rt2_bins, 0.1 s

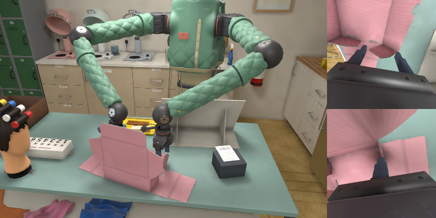R 900 -196 953, 42 -4 -91, -10 -99 0, 0. L 833 33 968, 0 0 -100, -99 11 0, 80. Base. Camera 1652 297 1638, -85 -27 -45, -30 95 0

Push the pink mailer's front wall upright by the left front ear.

0 128 128 128 128 128 128 255 133 128 129 128 128 128 94 128 128 128
